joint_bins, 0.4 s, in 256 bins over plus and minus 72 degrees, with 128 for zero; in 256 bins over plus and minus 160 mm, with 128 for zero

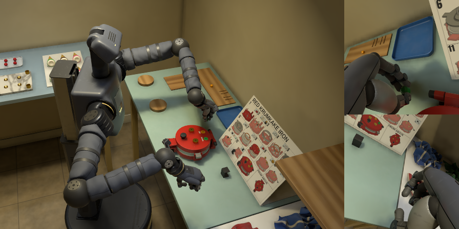R joints 114 93 -103 121 83 -65 19, 451 -397 182, 0 1 -100, 98 18 0, 12, tips 18 28 107, 17 66 108, 7 43 74, -10 40 66, -21 39 59. L joints 102 16 -108 98 73 -100 132, 542 86 114, 0 0 -100, -60 -80 0, 7, tips 15 -35 124, 24 -56 126, 6 -57 125, -10 -43 56, -22 -42 51. Torso joints 684. Base. Camera 373 -1249 1295, 0 75 -66, 100 4 4

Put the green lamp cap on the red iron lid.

128 128 128 128 128 128 128 33 128 128 128 128 128 128 128 128 128 128 128 128 128 128 128 125 103 134 106 132 122 130 0 127 127 128 128 128 128 128 128 128 128 128 128 128 128 128 128 128 128 128
